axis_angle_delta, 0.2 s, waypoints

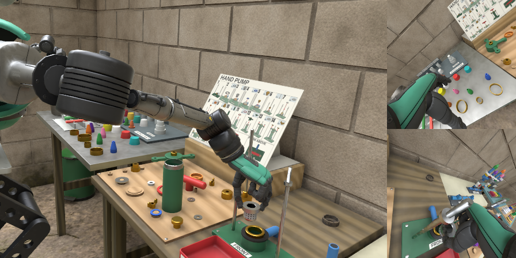R 531 -476 115, 0 -2 -100, 72 -69 2, 23, tips 16 20 124, 15 71 125, 6 45 63, -10 43 56, -22 42 51. L 384 348 242, 0 0 -100, -100 0 0, 96, tips 15 12 123, 21 -106 124, 4 -106 125, -12 -107 122, -28 -104 102. Camera -24 -956 501, 58 77 -27, 81 -59 6

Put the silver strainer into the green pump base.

right position: 1.2 -0.9 -1.6; rotation: -0.63 -0.55 0.55 0.7; gripper: 0.8; thumb: 0.0 1.2 -0.2; index: 0.1 -1.1 -0.2; middle: 0.0 0.0 0.0; ring: 0.0 -0.1 0.0; little: 0.0 0.0 0.0
left position: 0.0 0.0 0.0; rotation: -0.15 0.04 0.99 0.1
